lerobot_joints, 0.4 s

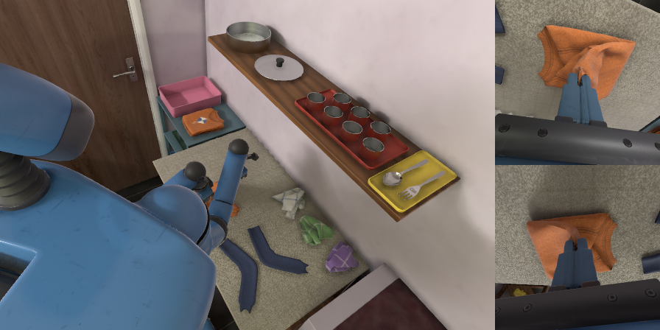R joints 1 29 86 4 -111 -143, 605 -206 162, 6 7 -100, -59 -81 -9, 4. L joints -42 24 92 -7 -105 3, 488 -116 161, 22 -5 -98, 59 80 9, 4. Torso joints 725. Base. Camera -150 -377 1147, 66 10 -75, 24 -97 7
{"right_j1.pos": 0.7, "right_j2.pos": 28.6, "right_j3.pos": 85.6, "right_j4.pos": 4.3, "right_j5.pos": -110.9, "right_j6.pos": -143.0, "right_grip.pos": 4, "left_j1.pos": -42.0, "left_j2.pos": 23.8, "left_j3.pos": 92.4, "left_j4.pos": -6.5, "left_j5.pos": -104.9, "left_j6.pos": 3.0, "left_grip.pos": 4, "t1.pos": 725.1, "forward.pos": 0.0, "left.pos": 0.0, "turn_left.pos": 0.0}

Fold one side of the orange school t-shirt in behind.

{"right_j1.pos": 0.7, "right_j2.pos": 28.6, "right_j3.pos": 85.5, "right_j4.pos": 4.3, "right_j5.pos": -110.9, "right_j6.pos": -143.0, "right_grip.pos": 3, "left_j1.pos": -41.9, "left_j2.pos": 23.7, "left_j3.pos": 92.4, "left_j4.pos": -6.5, "left_j5.pos": -104.9, "left_j6.pos": 3.0, "left_grip.pos": 0, "t1.pos": 725.1, "forward.pos": -0.2, "left.pos": -0.3, "turn_left.pos": 0.0}
